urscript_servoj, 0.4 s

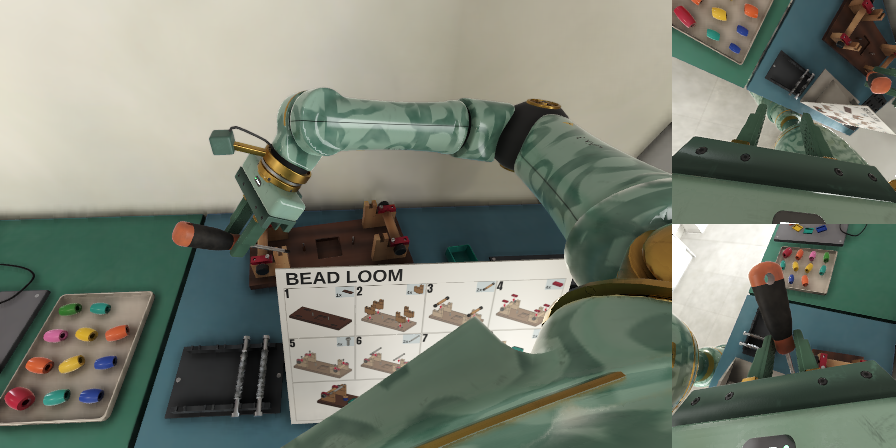R joints 72 44 -74 115 112 -67 -7, 410 -45 249, 1 68 -73, 100 -2 0, 27. L joints 99 62 -83 114 149 -107 82, 382 225 337, -13 -33 -93, -9 -93 35, 48. Torso joints 422. Base. Head -31 50. Camera 106 -40 608, 55 -32 -77, -51 -86 0
servoj([1.2506, 0.7756, -1.2856, 2.0074, 1.9478, -1.1733, -0.1247]) # right
rq_move(192) # right
servoj([1.7343, 1.0795, -1.4446, 1.9917, 2.6058, -1.8750, 1.4311]) # left
rq_move(145) # left
set_torso([0.422])
set_base([0.000, 0.000, 0.0000])
set_head([-0.5355, 0.8808])

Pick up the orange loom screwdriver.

servoj([1.3254, 0.5042, -1.3053, 1.8576, 1.8899, -1.1608, -0.0028]) # right
rq_move(255) # right
servoj([1.6055, 0.9925, -1.3347, 1.9438, 2.4669, -1.4208, 1.4522]) # left
set_base([0.000, 0.000, 0.0005])
set_head([-0.5370, 0.8793])
